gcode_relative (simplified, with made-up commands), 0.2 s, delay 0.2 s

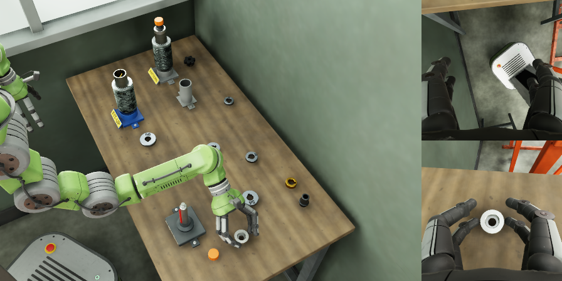R 348 -656 812, -32 -67 -67, -90 43 0, 46, tips 19 -31 147, 18 30 146, -18 31 146, -18 -31 146. L 362 140 899, 8 -21 -97, -64 -76 11, 126, tips 18 74 147, 18 -74 147, -18 -74 147, -18 74 147. Camera -156 -838 1934, 54 31 -79, 50 -87 0

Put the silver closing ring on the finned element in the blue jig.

T1 G91 G1 X0.0 Y0.0 Z0.0 A0.0 B0.0 C0.0 S29.5
T1 M100 (thumb) 0.0 4.4 0.0
T1 M100 (index) 0.0 -4.0 -0.1
T1 M100 (middle) 0.0 2.8 0.1
T1 M100 (ring) 0.0 -3.0 0.1
